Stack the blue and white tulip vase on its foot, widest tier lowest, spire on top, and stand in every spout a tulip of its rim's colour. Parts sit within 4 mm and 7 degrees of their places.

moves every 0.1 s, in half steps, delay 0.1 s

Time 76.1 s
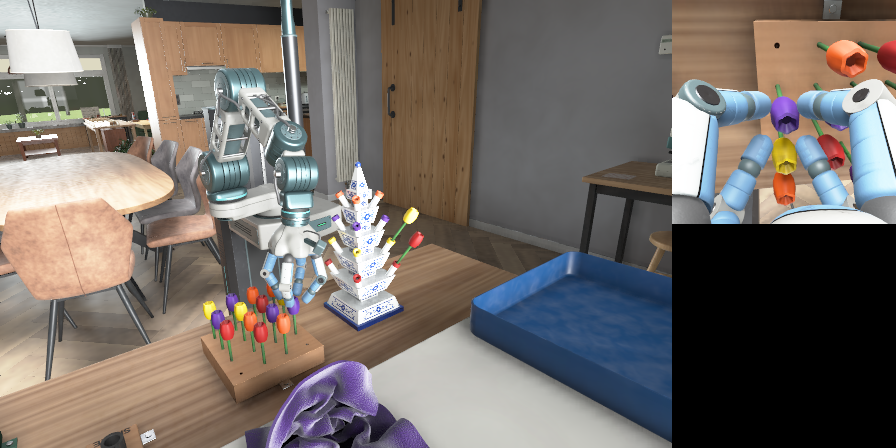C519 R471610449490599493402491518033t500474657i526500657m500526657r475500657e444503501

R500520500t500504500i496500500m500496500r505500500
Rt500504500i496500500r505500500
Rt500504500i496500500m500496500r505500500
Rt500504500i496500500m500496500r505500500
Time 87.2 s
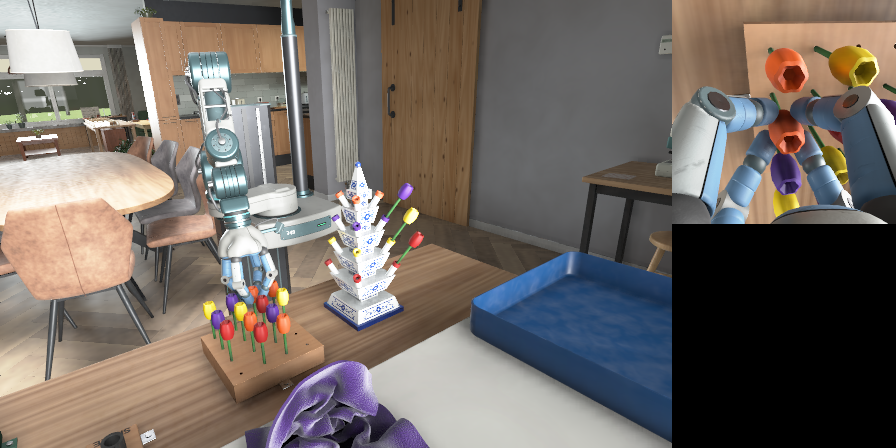C519 R446611462512598483481485403020t500481657i520500657m500520657r480500657e424490515

R502464499
R502442499
R502420499t500513494i482500490m500479489r520500490
R504402500t500515493i480500488m500476487r522500488
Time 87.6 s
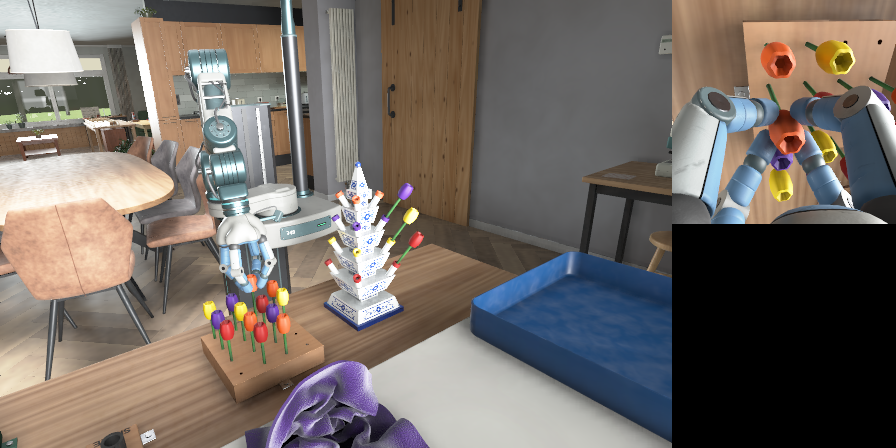C519 R446600462512598483481485403020t500481657i520500657m500520657r480500657e421488524

R512396496502498499500t500517492i477500487m500474486r525500486
R523400492503496501500t500517491i476500486m500473484r526500485
R539404488505492504500
R557412484505488506500
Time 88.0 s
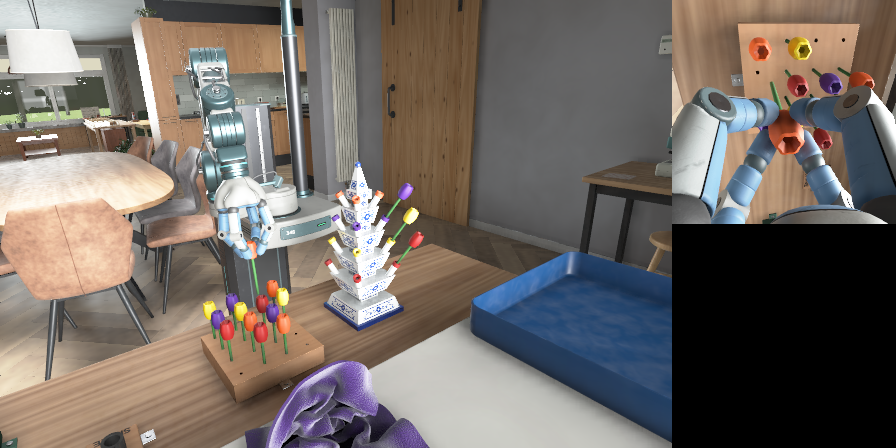C519 R450579460511598484484486402020t500481657i520500656m500520657r481500657e420487533

R574422477508486507500
R588438470508482507500
R600452466509480509500
R607462467509478509500
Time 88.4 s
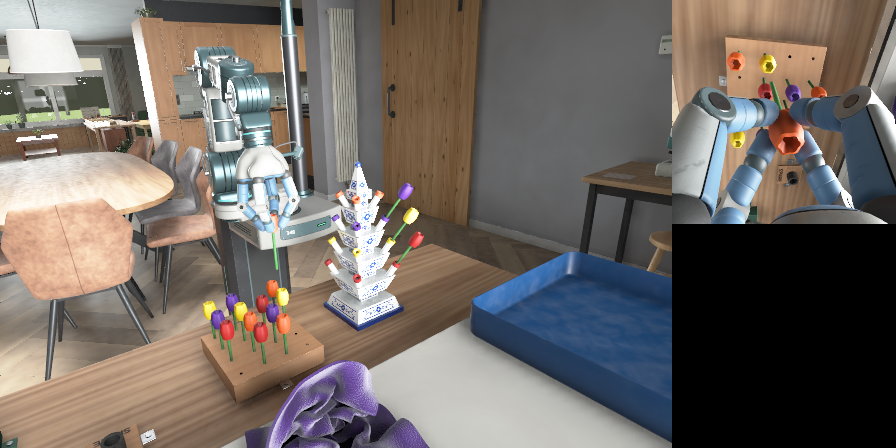C519 R467565455508599490497491400020t500481657i520500656m500520657r481500657e428487524

R609468467509478509500e574512422
R609470472509478509500e579516427
R611468483506476508500e583518438
R611466496505476506500
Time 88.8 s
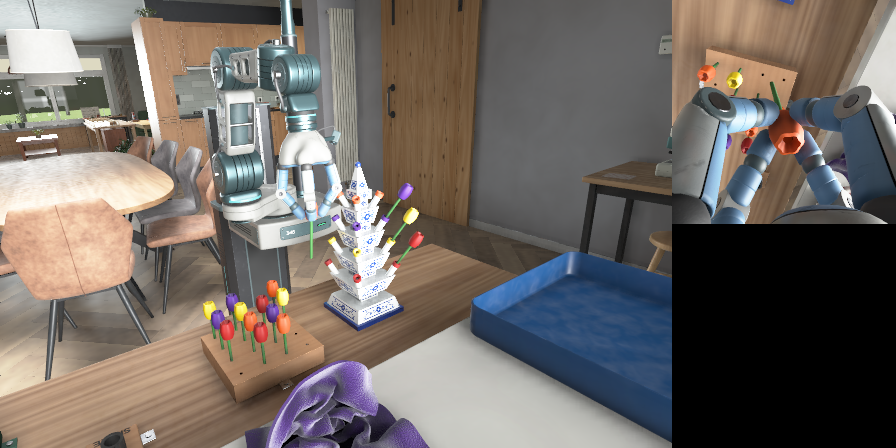C519 R489559450502600498513497401020t500481657i520500656m500520657r481500657e444490509

R610462512505476504500
R604460527502476504500
R600458540501478502500
R587460549501480502500
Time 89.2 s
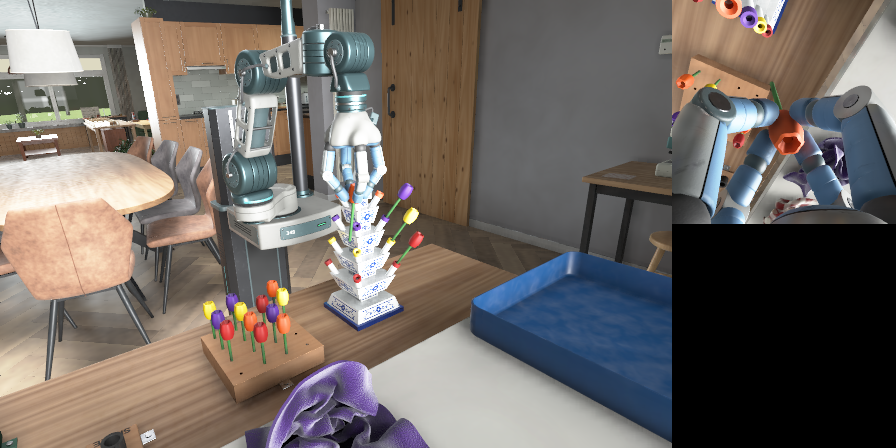C519 R511550454500600500530500405020t500481657i520500656m500520657r481500657e460492505

R568464548501482502500
R555468544500484504500e540496508
R552464552501484506500e548498509
R559458566503482510500
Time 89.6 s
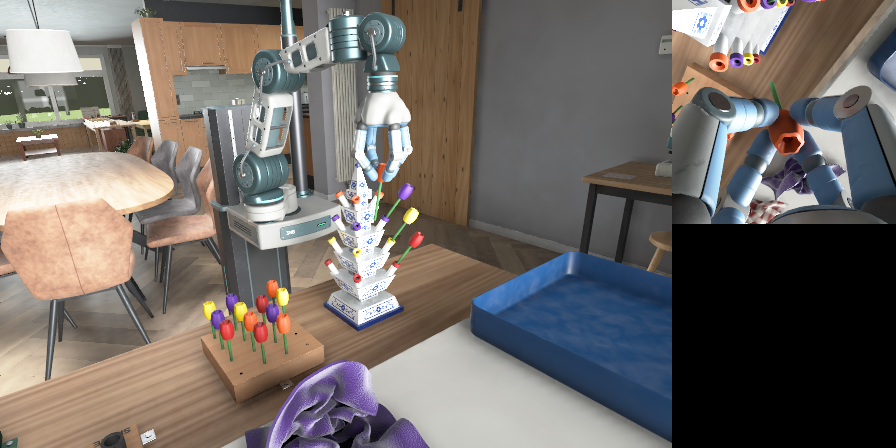C519 R524543464497600500541502409020t500481657i520500656m500520657r481500657e469492506

R558450580506478515500
R552446586506478520500
R542462575507480521500
R524492550506488520500m499473485
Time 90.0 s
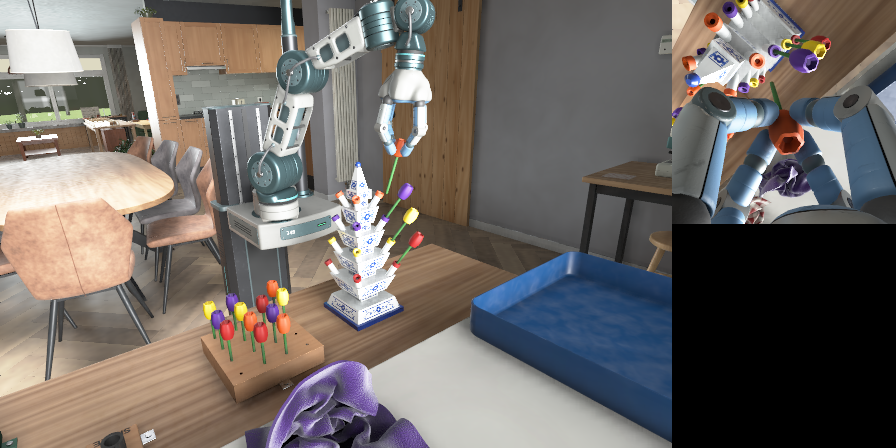C519 R534533481485599503554511416020t500481657i520500656m500520657r481500657e484493510

R509510525504494516500
R499510507
hold
hold
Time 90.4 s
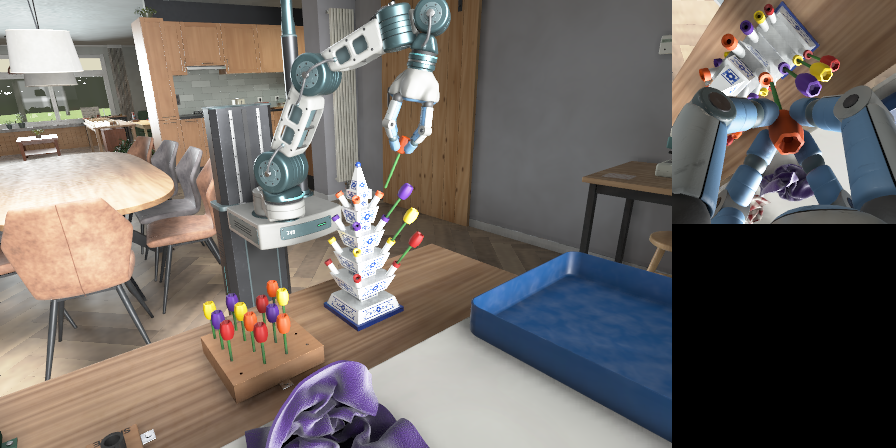C519 R535534484478597504555516418020t500481657i520500656m500520657r481500657e488495510

Rm499473485r526500484
Rm499473485
R496506500501500502500m499473485
R492512502501500506500m499473485
R494518501502500508500m499473485
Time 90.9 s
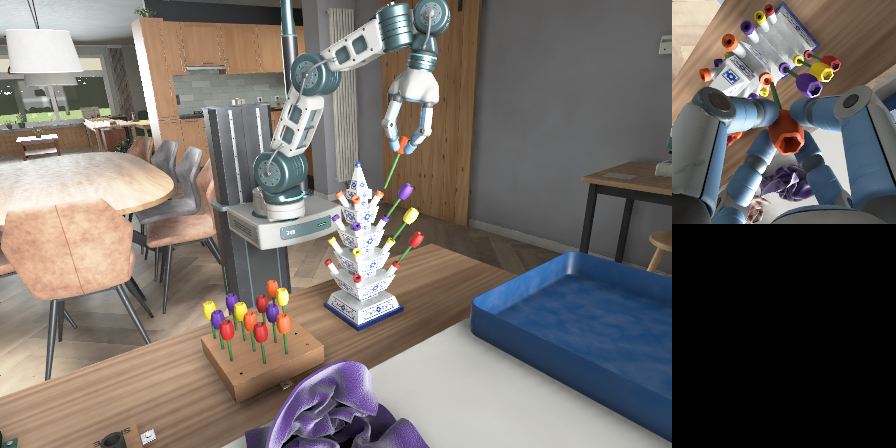C519 R535535484477597504555517418020t500481657i520500656m500520657r481500657e488495510

R498522501501500511500m499473485
R498528501502500512500m499473485
R498534501501500515500m498473485
R498534501501498515500m498473485
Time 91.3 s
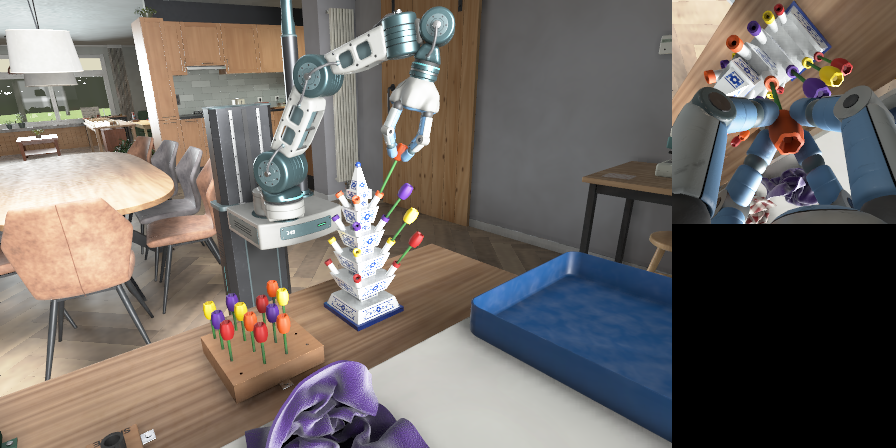C519 R534540484469595505553522418020t500481657i520500656m500520657r481500657e491496509

R499530503502498512500m498473485e518502500
R498518501502500508500t500516492m498473485
Rm498473485
Rm498473485
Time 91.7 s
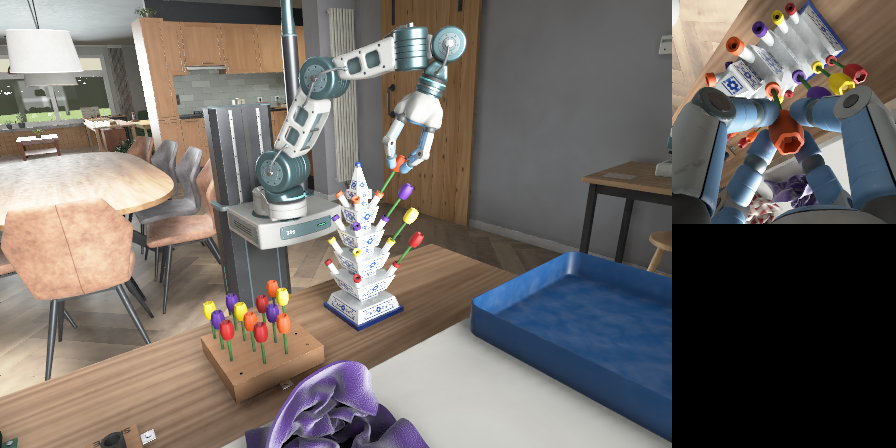C519 R533545485461592506552527419020t500481657i520500656m500520657r481500657e493497509

Rm498473485
Rm498473485
Rt500509496i486500493m499485493r515500492
Rt500501499i499500499m500499499r501500499
Rt500498500i502500500m500502500r498500500
Rt500496500i504500500m500504500r496500500
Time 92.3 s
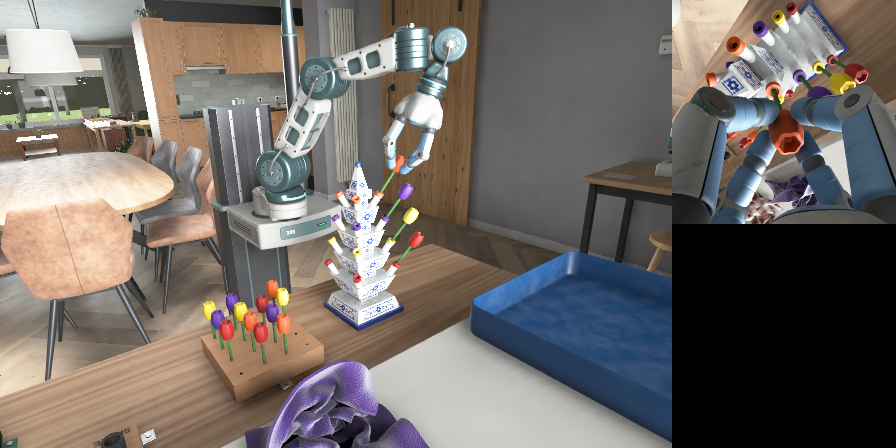C519 R533545485461592506552527419022t500480657i521500657m500522658r479500657e493497509

Rt500493500i507500500m500506500r493500500
Rt500493500i507500500m500506500
Ri504500501m500504500
hold
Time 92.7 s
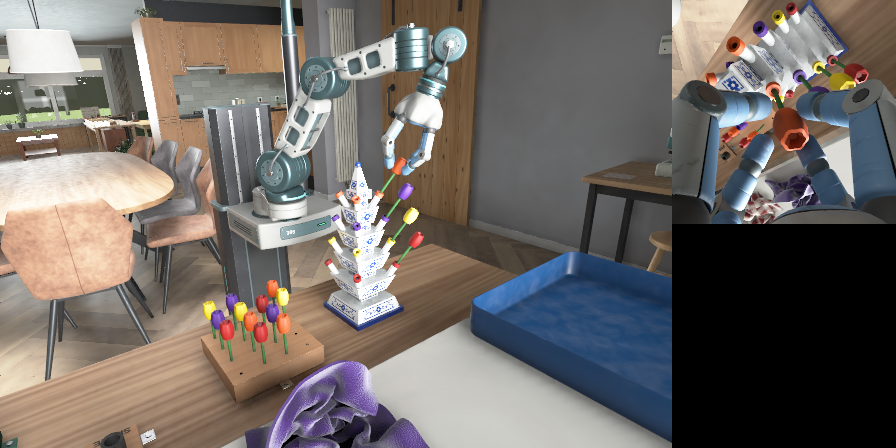C519 R533545485461592506552527419036t500472657i528500657m500528658r473500657e493497509

R501498502
hold
R504490500500500496500
R510478497498500488500
R514468493495502478500
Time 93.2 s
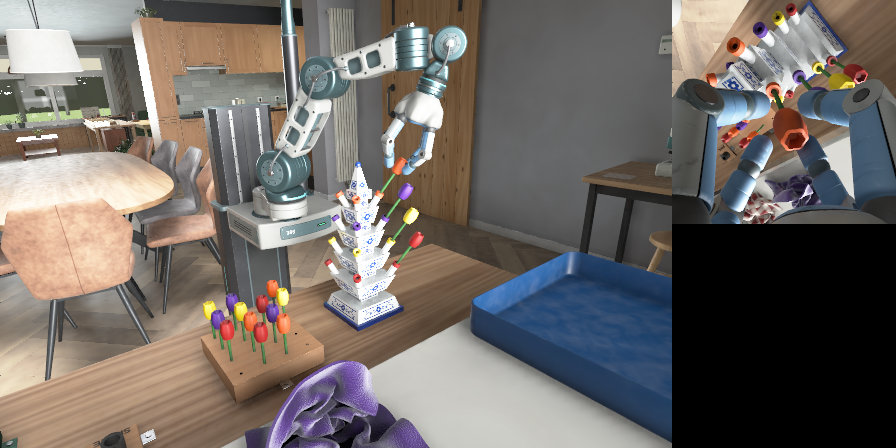C519 R534544485463593506552526419038t500471657i529500658m500529658r472500657e493496509

R515460485495504469500
R505474466496508471500
R482512435500516482500
R462548414504524491500
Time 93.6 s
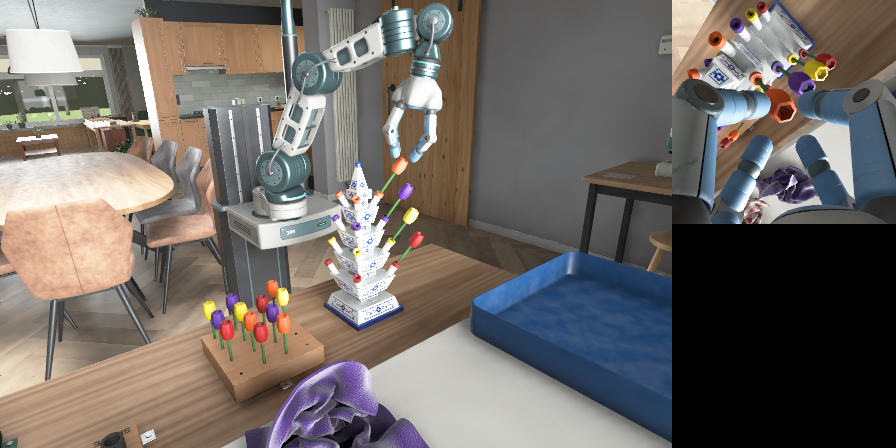C519 R536538480482598504552513416038t500471657i529500658m500529658r472500657e486494508

R451562406506526495500
R445562412504526498500
R440560416502526499500
R438560420502524499500
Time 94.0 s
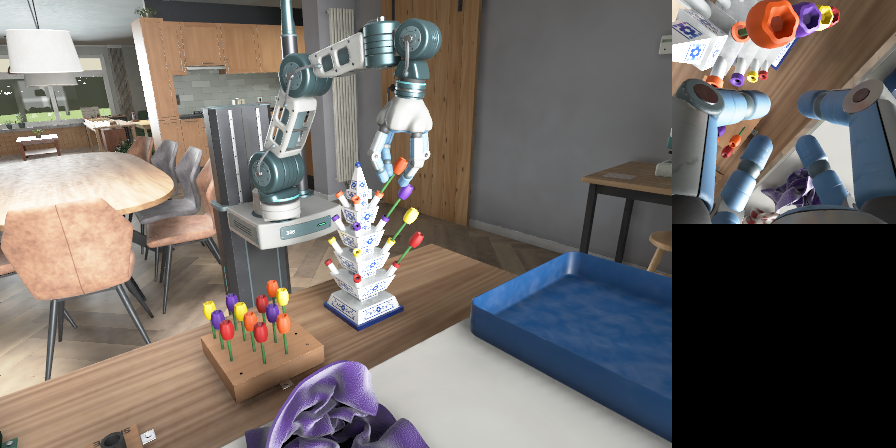C519 R526550461486598511536515408038t500471657i529500658m500529658r472500657e480496500

R432558423502524499500
R428558427500524500500
R423556430500522500500
R416556435500522500500
